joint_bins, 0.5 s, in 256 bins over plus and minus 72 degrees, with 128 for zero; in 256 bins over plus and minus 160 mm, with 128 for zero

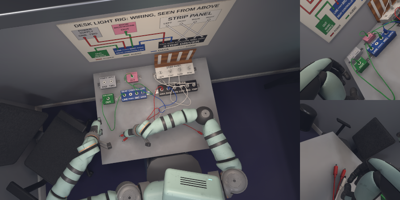R joints 96 13 -74 94 90 -65 34, 365 211 60, 0 -1 -100, 4 100 -1, 0, tips 15 31 91, 15 47 92, 5 37 62. L joints 99 120 -80 138 99 -65 67, 422 348 176, 0 0 -100, -100 1 0, 11, tips 14 -23 90, 14 -57 91, 5 -36 62. Torso joints 164. Base. Camera 359 86 1150, 17 -1 -99, -15 -99 -2

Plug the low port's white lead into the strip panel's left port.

125 123 126 122 125 132 121 0 128 128 128 128 128 128 128 128 128 128 128 128 128 128 128 128 37 128 128 128 128 128 128 128 128 128 128 128 128 128
